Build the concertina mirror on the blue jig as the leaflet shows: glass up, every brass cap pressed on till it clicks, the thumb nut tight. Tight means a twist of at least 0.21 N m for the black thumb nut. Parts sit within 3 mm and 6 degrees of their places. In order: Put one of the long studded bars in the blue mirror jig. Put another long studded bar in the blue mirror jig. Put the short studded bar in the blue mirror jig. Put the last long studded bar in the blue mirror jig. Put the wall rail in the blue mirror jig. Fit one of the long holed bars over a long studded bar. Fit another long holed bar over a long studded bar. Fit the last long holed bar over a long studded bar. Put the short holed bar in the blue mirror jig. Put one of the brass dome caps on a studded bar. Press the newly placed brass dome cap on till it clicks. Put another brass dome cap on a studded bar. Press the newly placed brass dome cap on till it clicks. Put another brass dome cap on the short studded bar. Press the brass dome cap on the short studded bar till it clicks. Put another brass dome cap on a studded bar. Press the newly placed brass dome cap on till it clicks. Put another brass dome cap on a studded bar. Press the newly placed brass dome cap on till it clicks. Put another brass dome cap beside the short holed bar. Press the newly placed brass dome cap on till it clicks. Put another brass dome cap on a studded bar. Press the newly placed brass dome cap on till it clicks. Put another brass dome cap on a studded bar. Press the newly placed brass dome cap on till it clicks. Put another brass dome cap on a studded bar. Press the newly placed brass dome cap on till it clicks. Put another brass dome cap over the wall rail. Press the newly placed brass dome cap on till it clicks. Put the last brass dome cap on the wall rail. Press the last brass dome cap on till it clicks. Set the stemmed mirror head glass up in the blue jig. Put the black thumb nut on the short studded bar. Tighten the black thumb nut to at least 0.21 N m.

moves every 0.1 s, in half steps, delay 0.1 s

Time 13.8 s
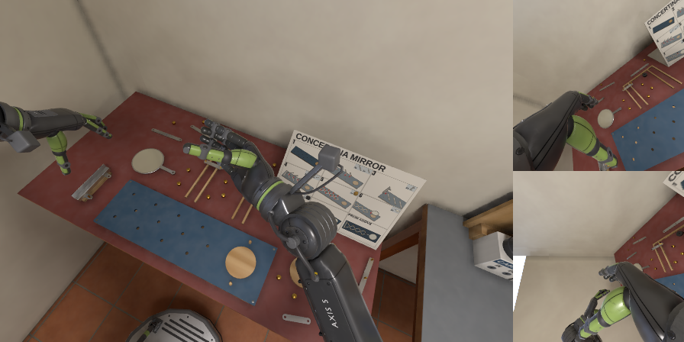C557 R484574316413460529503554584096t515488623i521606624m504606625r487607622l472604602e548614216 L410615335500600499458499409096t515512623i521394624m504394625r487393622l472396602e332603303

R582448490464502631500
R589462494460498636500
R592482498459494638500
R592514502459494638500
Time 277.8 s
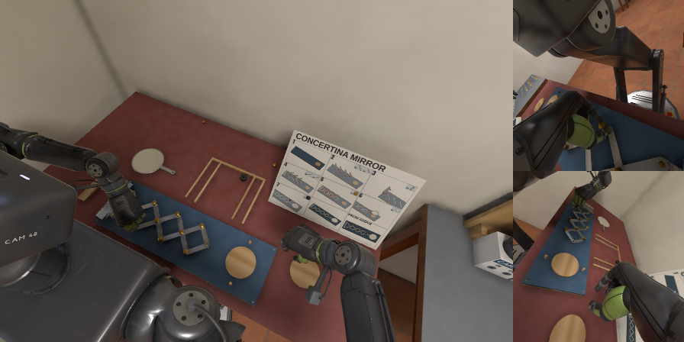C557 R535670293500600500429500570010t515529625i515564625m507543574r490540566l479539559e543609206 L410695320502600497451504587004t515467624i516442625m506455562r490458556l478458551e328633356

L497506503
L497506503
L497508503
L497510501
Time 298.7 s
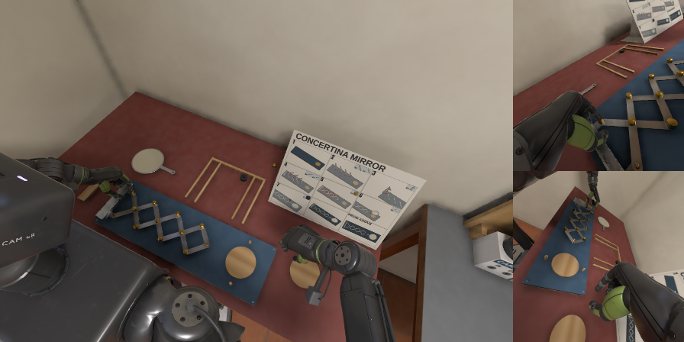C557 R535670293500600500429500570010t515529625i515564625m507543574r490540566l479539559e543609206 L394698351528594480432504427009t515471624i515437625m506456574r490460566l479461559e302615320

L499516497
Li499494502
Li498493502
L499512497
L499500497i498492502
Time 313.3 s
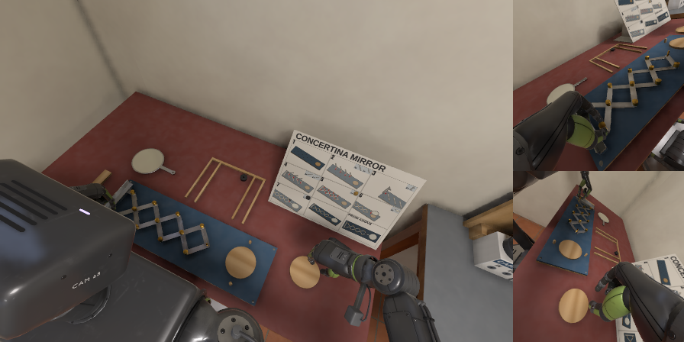C557 R553670284500600500428500570010t515529625i515564625m507543574r490540566l479539559e561609198 L386696333527594479432503427003t516467624i516441626m506456567r490458559l478459554e318607280

L505508498
L503510499
L499512502
L499510502
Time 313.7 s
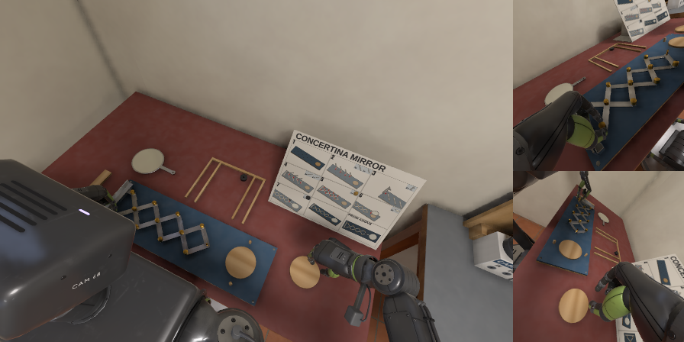C557 R553670284500600500428500570010t515529625i515564625m507543574r490540566l479539559e561609198 L387697332527594479432503427003t516467624i516441626m506456567r490458559l478459554e318607281

L500506500
L500504500
L501504503
L501504503
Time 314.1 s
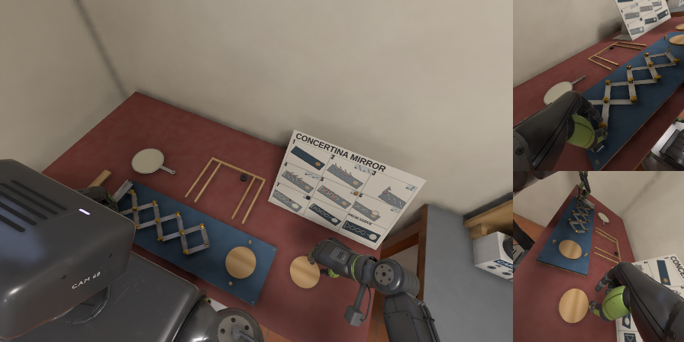C557 R553670284500600500428500570010t515529625i515564625m507543574r490540566l479539559e561609198 L387699332527594479432503427003t516467624i516441626m506456567r490458559l478459554e318608282

hold
hold
Lm500500501r500500501l500500501
Lt500498500i500502500
Lt500501500i500499500m500500499r500500499l500500499
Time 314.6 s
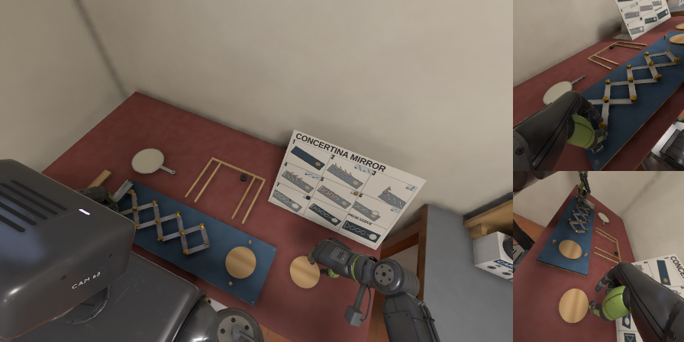C557 R553670284500600500428500570010t515529625i515564625m507543574r490540566l479539559e561609198 L387700332527594479432503427003t516467624i516441625m506456567r490458560l478459554e318609283

Lt500503500i500497500m500500499r500500499l500500499
Lt500504500i499496500
hold
Lt500501500i499497500m500500502r500500502l500500502
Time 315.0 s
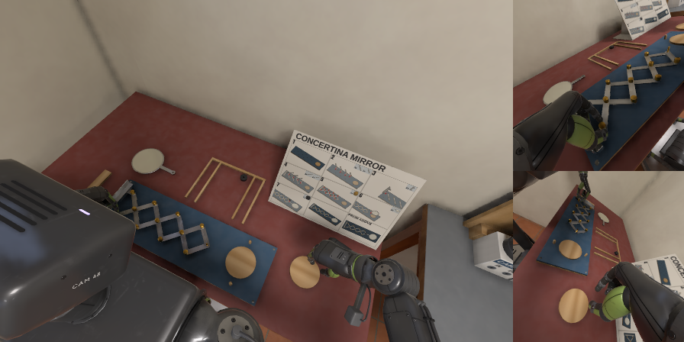C557 R553670284500600500428500570010t515529625i515564625m507543574r490540566l479539559e561609198 L387700332527594479432503427007t516470624i516439626m506456567r490458559l478459554e318609283

Lr500501504l501501504
Lm500500502r500501505
Lm500500502r500502503l501501503
Lm500500502r500500502
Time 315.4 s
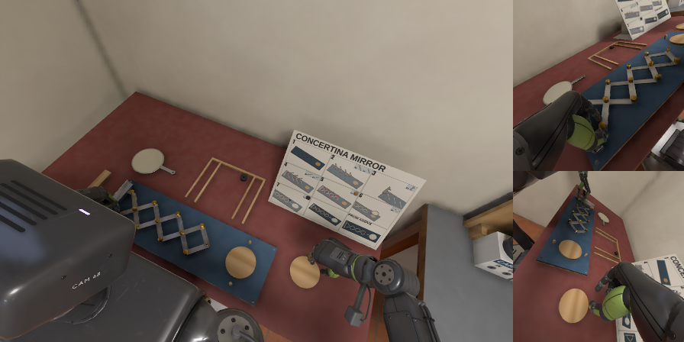C557 R553670284500600500428500570010t515529625i515564625m507543574r490540566l479539559e561609198 L387700332527594479432503427010t516471624i515436626m506456569r490459563l478460557e318609283

L500494500m500500502r500500502l500500502
L497488497m500500502
L492484491m500500502
L487484487m500500502
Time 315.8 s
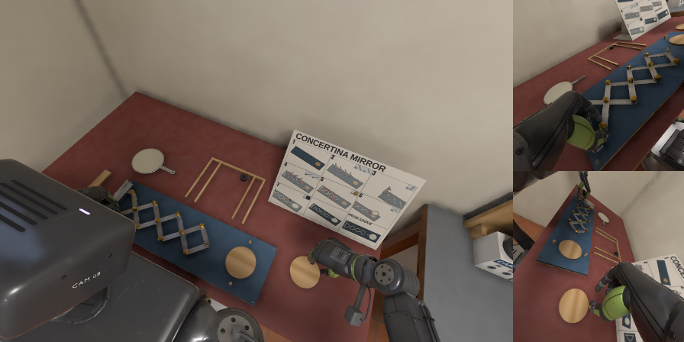C557 R553670284500600500428500570010t515529625i515564625m507543574r490540566l479539559e561609198 L386699332527594479432503427010t516471624i515436626m507457571r490460566l478461559e318608281

L486490485m500500502
L488498485m500500502
L492502493
L496504499
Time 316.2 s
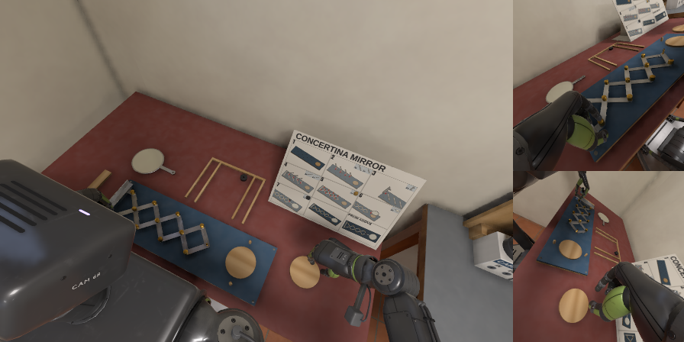C557 R553670284500600500428500570010t515529625i515564625m507543574r490540566l479539559e561609198 L384697328527594479432503427010t516471624i515436626m507457573r490460566l478461560e319607274

L499506502500500500500
L499510502
L499514502
L497518501
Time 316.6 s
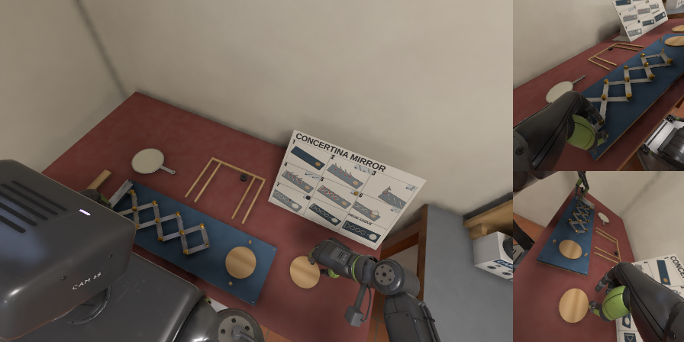C557 R553670284500600500428500570010t515529625i515564625m507543574r490540566l479539559e561609198 L384697328527594480432504427009t516471624i515436625m507457574r490460566l478461560e319608273

L496518499
Li500498500
Li499497500
Li499497501
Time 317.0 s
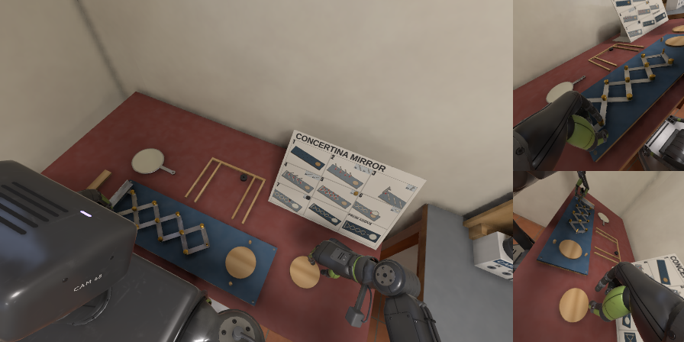C557 R553670284500600500429500570010t515529625i515564625m507543574r490540566l479539559e561609198 L384697329528594481432505427009t516471624i515437625m507457574r490460566l478461560e319609273

hold
L496508499i499497502
L496496499
L498484499i499497501
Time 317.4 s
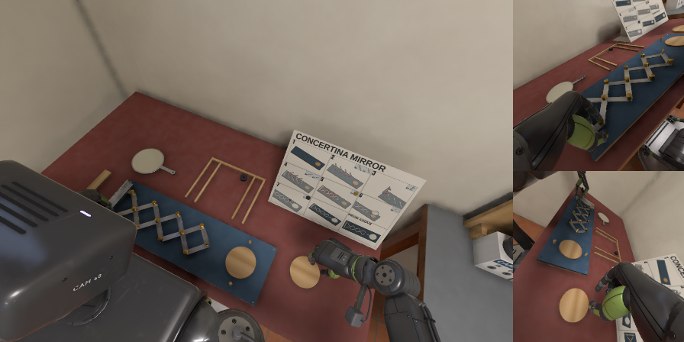C557 R553670284500600500428500570010t515529625i515564625m507543574r490540566l479539559e561609198 L384697328528594480432504427010t516471624i515436625m507457574r490460566l478461560e319609273

L499474502i499499500
L500466500i500501500
L502458501i500502499
L502460501
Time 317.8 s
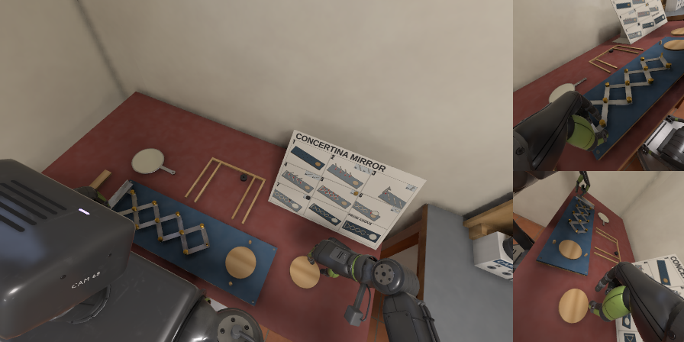C557 R553670284500600500428500570010t515529625i515564625m507543574r490540566l479539559e561609198 L383691328527594479432503427010t516471624i515434626m507457574r490460566l478461560e320606270

L500470500
L499482502
hold
L501498503
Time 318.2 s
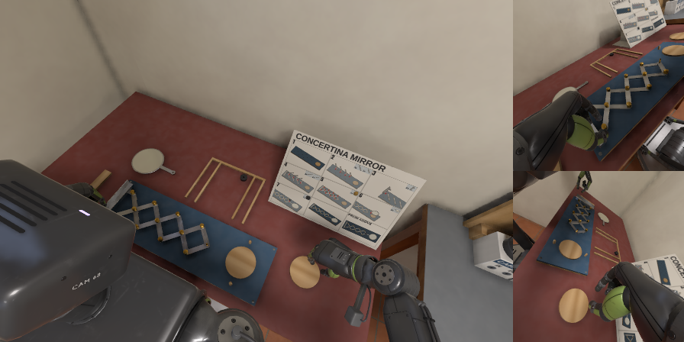C557 R553670284500600500428500570010t515529625i515564625m507543574r490540566l479539559e561609198 L383686328527594479432503427010t516471624i515436625m507457574r490460566l478461560e321603266

hold
hold
B497495500
B490483500
L503498499 B483469500
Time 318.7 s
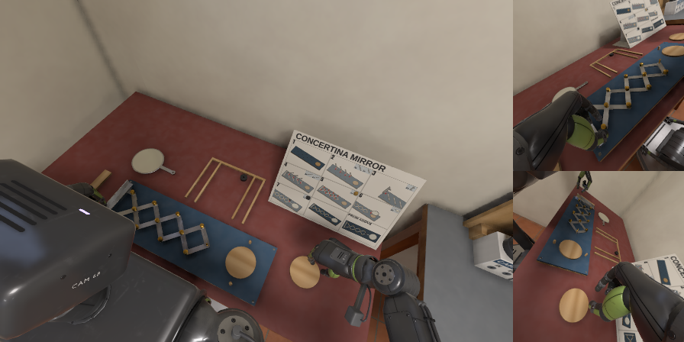C557 R553670284500600500429500570010t515529625i515564625m507543574r490540566l479539559e562609197 L384686327527594479432503427010t516471624i515436625m507457574r490460566l478461560e322603266

B478461500
B478461500
B482468500
B490482500
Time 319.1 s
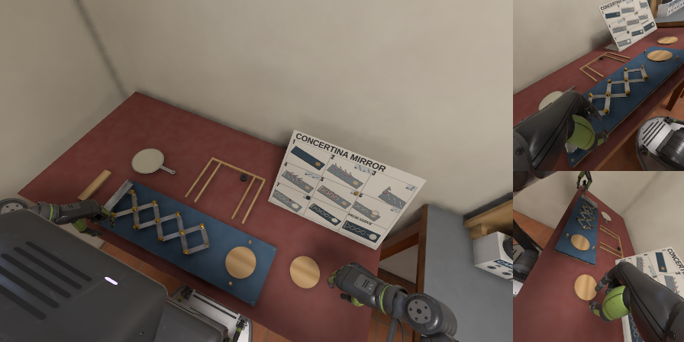C557 R566670267500600501429499570010t515529625i515564625m507543574r490540566l479539559e571609184 L396685311526594480432503427010t516471624i515436625m507457574r490460566l478461560e332603252

hold
hold
hold
hold
